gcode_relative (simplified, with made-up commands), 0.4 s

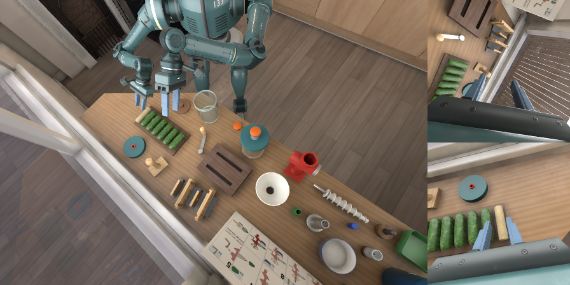R 431 -346 91, 51 -38 -77, -57 -82 3, 32. L 593 -73 335, 66 -18 -73, 70 -18 69, 54. Base. Camera 906 170 885, -33 -15 -93, -7 99 -14

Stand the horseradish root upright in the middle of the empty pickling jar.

T1 G91 G1 X10.6 Y-9.8 Z-20.7 A0.2 B0.3 C-2.0 S31.8
